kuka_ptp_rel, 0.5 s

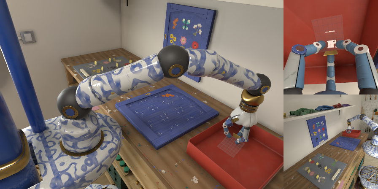R joints 37 57 12 56 -10 67 -80, 589 -318 51, 1 0 -100, 59 81 1, 28, tips 0 -22 147, 19 11 146, -19 11 146. Torso joints 494. Base. Camera -66 -525 593, 51 67 -53, 81 -59 3

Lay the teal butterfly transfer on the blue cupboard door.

PTP_REL {A1 -0.27, A2 -3.32, A3 0.37, A4 -6.13, A5 0.59, A6 9.39, A7 -0.64}
GRIP(28.2)
